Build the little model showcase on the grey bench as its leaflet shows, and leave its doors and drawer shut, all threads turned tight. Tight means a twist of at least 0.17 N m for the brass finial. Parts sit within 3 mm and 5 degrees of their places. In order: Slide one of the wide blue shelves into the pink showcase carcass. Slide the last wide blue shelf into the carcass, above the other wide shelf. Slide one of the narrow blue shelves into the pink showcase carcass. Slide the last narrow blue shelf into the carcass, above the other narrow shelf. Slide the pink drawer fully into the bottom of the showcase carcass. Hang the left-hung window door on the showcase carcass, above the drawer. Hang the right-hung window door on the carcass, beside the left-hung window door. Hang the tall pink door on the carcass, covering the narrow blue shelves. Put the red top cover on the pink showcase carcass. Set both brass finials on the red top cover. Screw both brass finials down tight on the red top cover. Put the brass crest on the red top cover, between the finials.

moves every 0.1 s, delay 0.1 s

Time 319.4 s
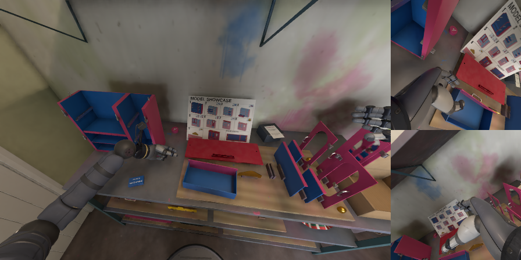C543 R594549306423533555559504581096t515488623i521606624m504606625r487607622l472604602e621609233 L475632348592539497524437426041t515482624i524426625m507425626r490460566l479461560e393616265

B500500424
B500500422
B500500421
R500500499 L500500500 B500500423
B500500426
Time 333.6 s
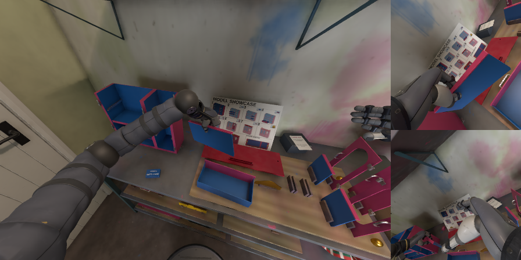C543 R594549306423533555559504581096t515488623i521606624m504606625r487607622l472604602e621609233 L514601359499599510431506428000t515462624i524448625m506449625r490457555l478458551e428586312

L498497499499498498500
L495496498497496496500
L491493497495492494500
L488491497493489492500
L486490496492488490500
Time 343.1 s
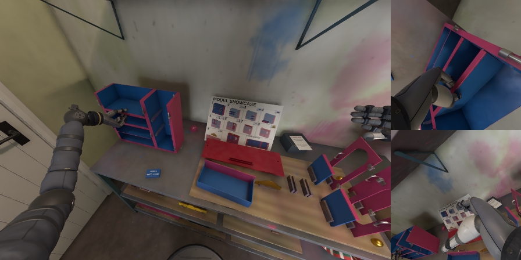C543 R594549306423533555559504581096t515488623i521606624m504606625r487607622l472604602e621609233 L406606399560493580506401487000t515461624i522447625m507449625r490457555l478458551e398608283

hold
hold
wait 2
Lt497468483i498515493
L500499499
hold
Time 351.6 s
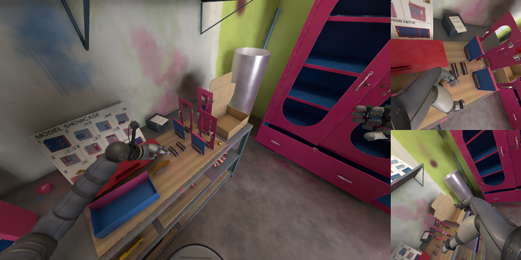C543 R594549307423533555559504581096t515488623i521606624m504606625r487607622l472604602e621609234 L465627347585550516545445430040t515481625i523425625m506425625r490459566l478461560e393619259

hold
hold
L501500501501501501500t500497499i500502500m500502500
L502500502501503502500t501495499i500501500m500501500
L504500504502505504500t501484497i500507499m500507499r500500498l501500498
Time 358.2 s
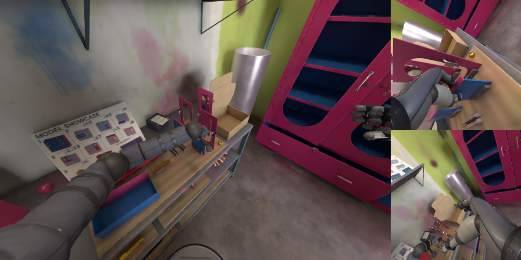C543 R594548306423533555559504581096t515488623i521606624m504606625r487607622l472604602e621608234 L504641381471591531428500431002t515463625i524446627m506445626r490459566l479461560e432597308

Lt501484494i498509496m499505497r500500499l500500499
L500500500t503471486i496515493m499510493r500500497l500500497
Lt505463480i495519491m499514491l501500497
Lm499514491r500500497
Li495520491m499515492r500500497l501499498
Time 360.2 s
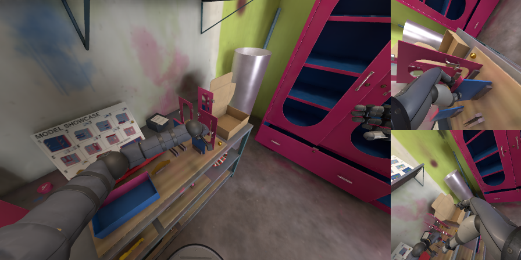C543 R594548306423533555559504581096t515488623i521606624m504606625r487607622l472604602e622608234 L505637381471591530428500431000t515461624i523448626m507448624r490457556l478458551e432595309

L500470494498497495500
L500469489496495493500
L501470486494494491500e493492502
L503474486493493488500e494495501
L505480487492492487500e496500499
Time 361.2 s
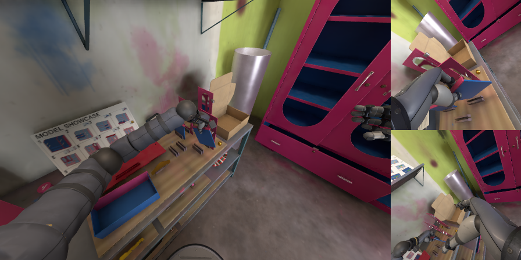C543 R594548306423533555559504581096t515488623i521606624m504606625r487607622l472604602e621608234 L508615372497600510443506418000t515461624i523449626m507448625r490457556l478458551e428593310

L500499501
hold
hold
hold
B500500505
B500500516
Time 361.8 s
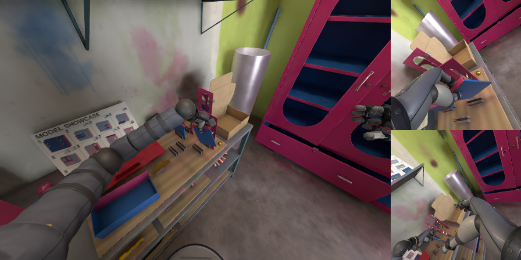C543 R594548306423533555559504581096t515488623i521606624m504606625r487607622l472604602e621608234 L509615372499600509444507417000t515461624i523449626m507448625r490457556l478458551e428593309

B500500529
R498500501 L498500500 B500500539
L497500500 B500500549
B500500557
R498499500 L499499500500499499500 B500500565
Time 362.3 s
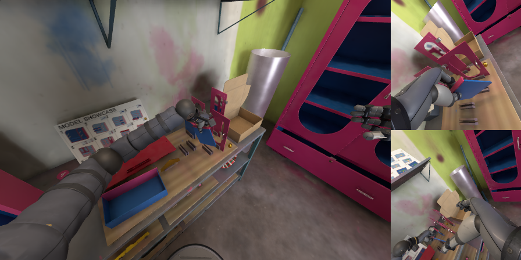C543 R594548307423533555559504581096t515488623i521606624m504606625r487607622l472604602e621608236 L508615372499600509444507417000t515461624i523449626m507448625r490457556l478458551e426593308

B500500570
L499499499500500500500 B500500575
R499500500 B500500577
L499500500 B500500578
Lt506464481i495519491 B500500577
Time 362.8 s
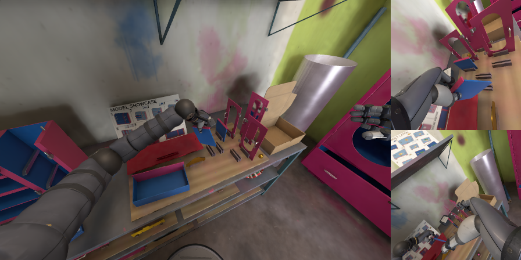C543 R594548307423533555559504581096t515488623i521606624m504606625r487607622l472604602e621608237 L508615372499600509444507417000t515461624i523449626m507448625r490457556l478458551e426593307

B500500575
L500499499 B500500570
Li494517491 B500500564
B500500557
B500500548
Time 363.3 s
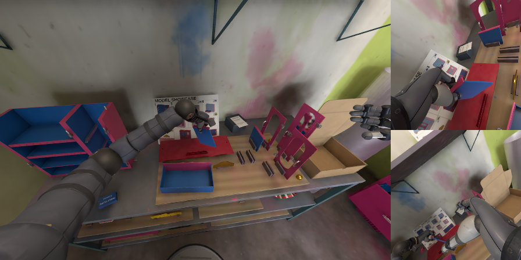C543 R594548307423533555559504581096t515488623i521606624m504606625r487607622l472604602e621608236 L508615372499600509444507417000t515461624i525449626m507448625r490457556l478458551e427593308

R501500499 L501499499 B500500538
B500500527
R502500498 L502499499 B500500516
hold
L502499500
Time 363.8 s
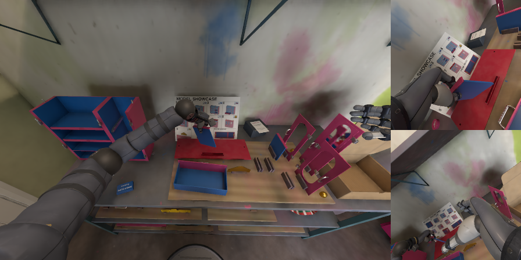C543 R594548306423533555559504581096t515488623i521606624m504606625r487607622l472604602e622608234 L509615372499600509444507417000t515461624i525449625m507448625r490457556l478458551e429593309

hold
hold
Lt507464481i494517492m498515491
hold
hold
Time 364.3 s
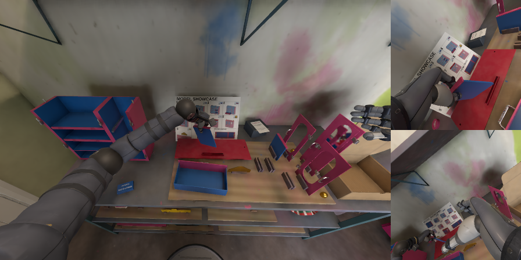C543 R594548306423533555559504581096t515488623i521606624m504606625r487607622l472604602e621608234 L509615372499600509444507417000t515461624i524448626m506448625r490457556l478458551e429593310

Li495519491
hold
hold
L497498498499498498500
L493496496498496496500
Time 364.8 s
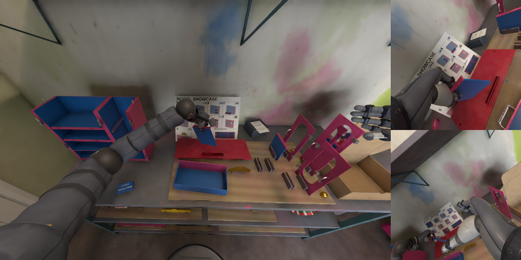C543 R594548307423533555559504581096t515488623i521606624m504606625r487607622l472604602e621608234 L509615372499600509445507417000t516461624i524448626m506448625r490457556l478458551e428593309

L488493493496494492500
L483491491494491489500
L480490489493490488500
L479490488493489488500
L479491488493489488500
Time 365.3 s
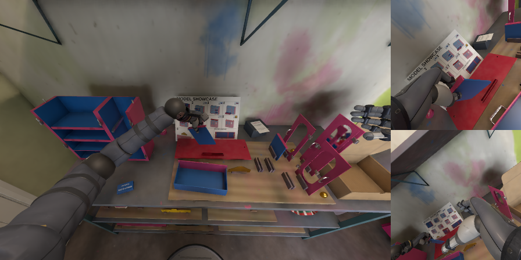C543 R594548307423533555559504581096t515488623i521606624m504606625r487607622l472604602e621608234 L501611367516599500459507409000t516461624i524448626m506448624r490457556l478458551e419597305

L479492488492489487500
L479493487492489487500
L478494487492489488500
L477495486492489488500
L476496486492489488500
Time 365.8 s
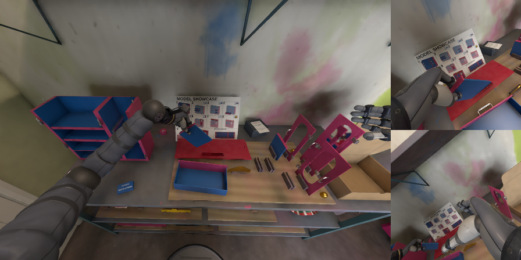C543 R594548307423533555559504581096t515488623i521606624m504606625r487607622l472604602e621608234 L492607361538592493478502402000t516461624i524448626m506448624r490457556l478458551e411602298

L475498485493489488500
L474500485492489487500
L474501484492489487500
L473503484492489488500
L472505483492489488500
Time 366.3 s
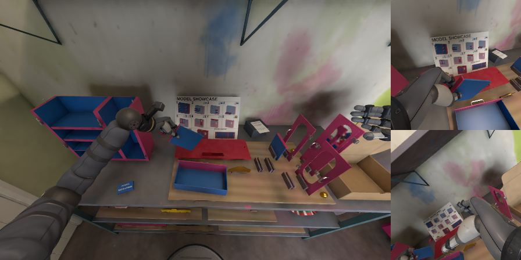C543 R594548307423533555559504581096t515488623i521606624m504606625r487607622l472604602e621608234 L479606353560579491499490401000t516461624i524448626m506448624r490457556l478458551e399608284

L472506483492489488500t506465481m499514492e475503465
L471507482492489488500e476501462
L470509482492489488500
L470511482492489488500m501513493
L470512482492489488500
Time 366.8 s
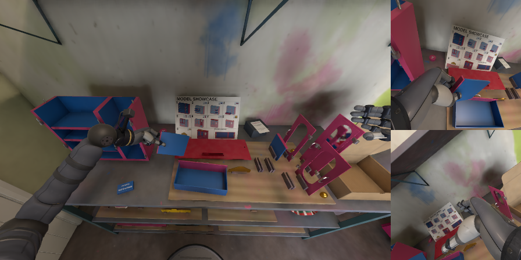C543 R594549307423533555559504581096t515488623i521606624m504606625r487607622l472604602e621609234 L462610343579561496517472406000t515461624i524448626m504448624r490457556l478458551e384610259

L470512482492489488500
L470514482492489489500
L471515482492489489500
L473514484492490490500t506465481i495521490m504511494
L479511488494492492500
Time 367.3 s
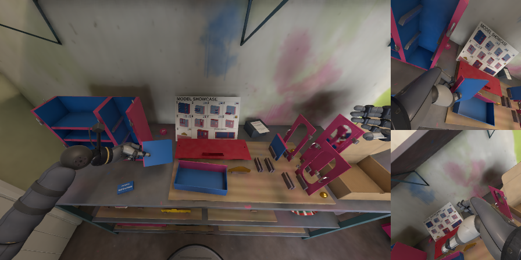C543 R594549307423533555559504581096t515488623i521606624m504606625r487607622l472604602e621609234 L448616334590544506527455415000t515461624i524448626m502449624r490457556l478458551e379609240

L487507493497495495500t505465481m501512493
L494504496498498498500
L499501499
L500500500500500500500
hold
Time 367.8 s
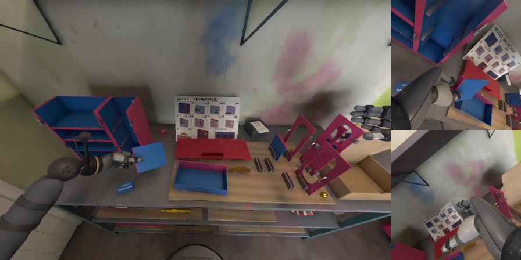C543 R594549307423533555559504581096t515488623i521606624m504606625r487607622l472604602e621609234 L441619331592537511530448420000t516461624i523448626m509448624r490457556l478458551e380609231

hold
L497501498499499499500
L493504496498497497500
L487508493497494494500
L482511490495492492500i495520490m496513492
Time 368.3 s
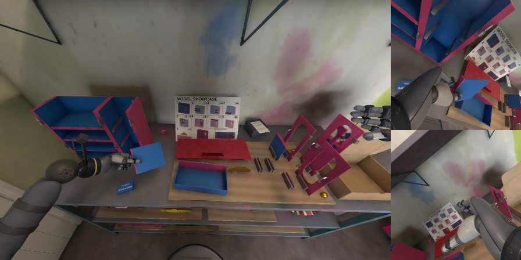C543 R594549306423533555559504581096t515488623i521606624m504606625r487607622l472604602e621609233 L438621329593533514531444423000t516461624i523448626m509448624r490457556l478458551e381610226

L477515487493490490500
L475517486493489489500
L475517487492488489500i494518492m496514492
L477516489492488489500
L479515490492488489500
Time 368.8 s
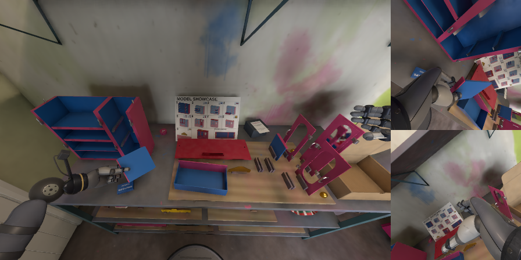C543 R594549307423533555559504581096t515488623i521606624m504606625r487607622l472604602e621609234 L425629323594518530533428439000t515461624i524448626m507448625r490457556l478458551e387612212

L480514491492487489500
L482513493492487489500t506465481i495519491
L484512495492488489500
L486510497493488489500
L488509499493487489500
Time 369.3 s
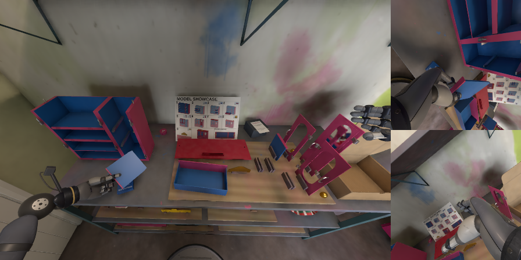C543 R594549307423533555559504581096t515488623i521606624m504606625r487607622l472604602e621609234 L416635321587506548529415457000t515461624i523448626m506448624r490457556l478458551e391613206

L491507500492487489500i496520490m499514492
L493505502492487489500
L495503504493487489500
L497502506493487489500m500513493
L499501507493487490500
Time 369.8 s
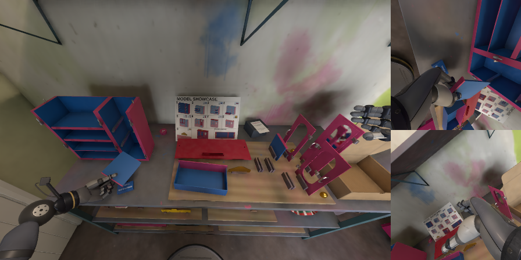C543 R594549307423533555559504581096t515488623i521606624m504606625r487607622l472604602e621609234 L411638323571496570517404478000t514461624i523448626m505448624r490457556l478458551e396616204

L500500508493487490500
L502498509494487489500
L503498510494487489500i495519491m497514492
L503497510494488490500
L503497509495490492500
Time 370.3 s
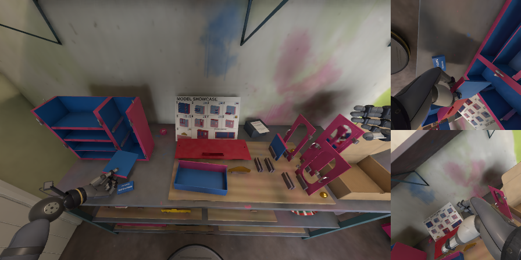C543 R594549307423533555559504581096t515488623i521606624m504606625r487607622l472604602e621609234 L411637328551494586501400492000t516461624i525449626m509448624r490457556l478458551e399619206

L503498506496493494500
L502499503498496496500i494518491m496515491
L500499502499498498500
L500499501
L500499500t507465481i495519491m499514493
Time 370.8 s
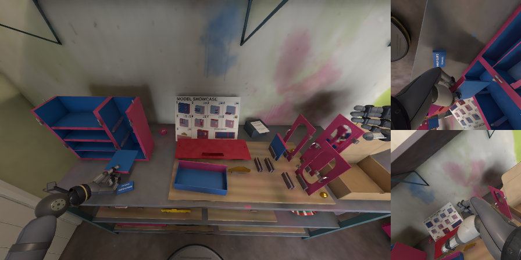C543 R594549307423533555559504581096t515488623i521606624m504606625r487607622l472604602e621609234 L412636331544495590495400496000t515461624i523448626m505448624r490457556l478458551e400621208

hold
hold
Lm501513493
hold
L499500500
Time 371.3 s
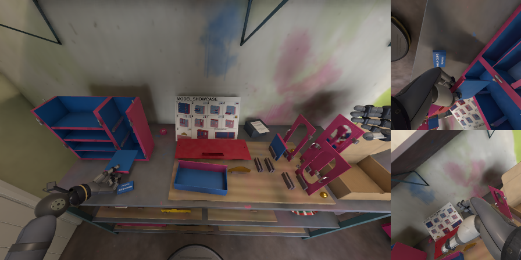C543 R594549307423533555559504581096t515488623i521606624m504606625r487607622l472604602e621609234 L412636331544495589495400496000t515461624i524448626m504448625r490457556l478458551e400621207

hold
hold
hold
L499499502501502501500
L497499504502504501500
L495500507502505501500
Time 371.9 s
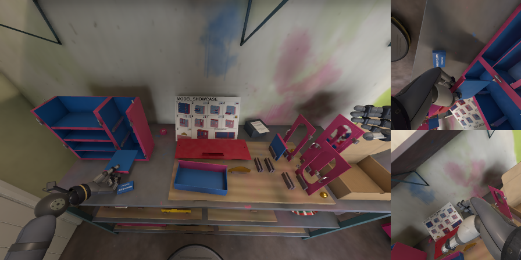C543 R594549307423533555559504581096t515488623i521606624m504606625r487607622l472604602e621609234 L411636331546494588496400495000t515461624i524448626m504448625r490457556l478458551e398621209

L495501510501505501500
L497500512501503501500
L499499512t505465481i494520490
L500499510500499500500
L500500508500497500500
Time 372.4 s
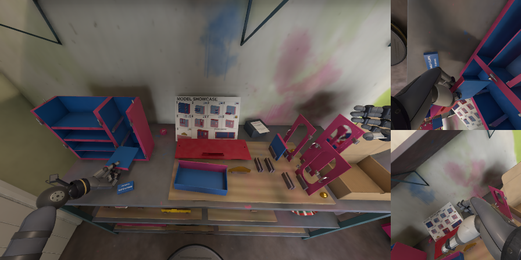C543 R594549306423533555559504581096t515488623i521606624m504606625r487607622l472604602e621609234 L410636337551493586497400494000t515461624i524448626m504448625r490457556l478458551e396621215

L502500507500496500500
L505500507500495500500
L506499511500495500500
L505499516500496500500
L504500521
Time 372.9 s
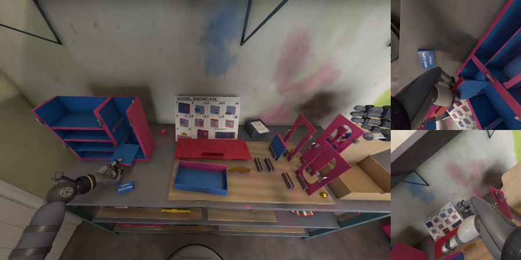C543 R594549307423533555559504581096t515488623i521606624m504606625r487607622l472604602e621609234 L411636342544493589497400494000t515461624i524448626m504448625r490457556l478458551e398624220

L503500525500498500500
L502500529
L501500532
L500500533
L501501531
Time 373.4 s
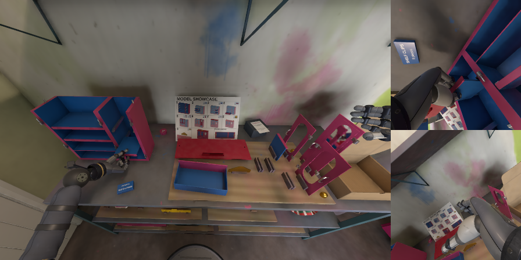C543 R594549307423533555559504581096t515488623i521606624m504606625r487607622l472604602e621609234 L412636358542493590497400494000t515461624i524448626m504448625r490457556l478458551e399627236

L501501525
L500501518
L500501510
L500501505
L500501502
